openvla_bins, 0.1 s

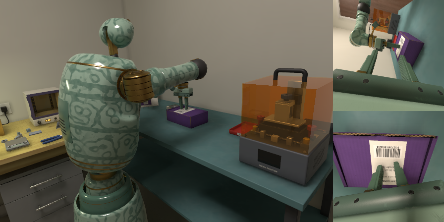R 106 -22 1283, 8 96 27, -79 -11 61, 26. L -77 -125 1412, 62 24 -75, 4 94 33, 50. Base. Camera 435, -7 -96 -28

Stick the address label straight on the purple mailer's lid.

119 134 123 128 128 128 60 128 128 128 128 128 128 116 128 128 128
